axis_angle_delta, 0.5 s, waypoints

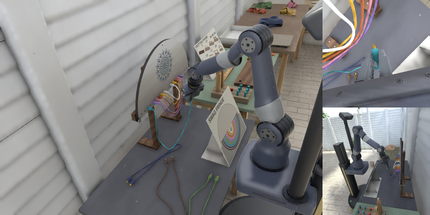R 514 -167 280, 33 -21 -92, -56 -83 -1, 13. Base. Camera 28 868 1040, 45 -69 -57, -87 -48 -10

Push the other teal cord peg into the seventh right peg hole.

position: 4.0 -15.5 6.3; rotation: -0.10 -0.30 0.95 27.4; gripper: 0.0
base: 0.0 0.0 0.0
